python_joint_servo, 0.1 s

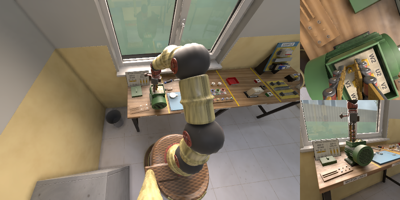R joints -8 16 30 89 0 45 119, 600 79 204, -1 0 -100, 93 -36 -1, 18. Torso joints 254. Camera 46 186 950, 51 -6 -86, -11 -99 0
arm.servo_j([-0.133, 0.278, 0.518, 1.559, 0.004, 0.791, 2.073])
arm.gripper.move(0.018)
torso.move(0.254)

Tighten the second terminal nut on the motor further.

arm.servo_j([-0.135, 0.277, 0.519, 1.561, 0.002, 0.789, 2.079])
arm.gripper.move(0.023)
